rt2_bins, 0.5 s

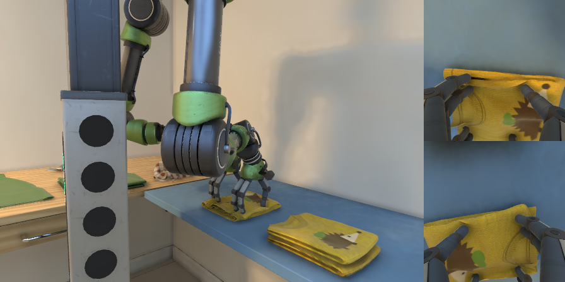R 334 -29 830, -6 -1 -100, -99 -11 6, 83, tips 0 -53 144, 12 43 147, -12 51 145. L 321 96 829, -7 0 -100, 99 11 -7, 82, tips 0 53 144, 12 -48 145, -12 -43 147. Base. Camera -177 -701 1133, 48 87 -12, 88 -48 2

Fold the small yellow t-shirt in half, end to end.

0 123 127 128 128 125 128 139 128 148 130 128 117 127 128 117 129 122 127 128 128 126 128 125 128 112 131 128 136 129 128 136 128 128 128 128
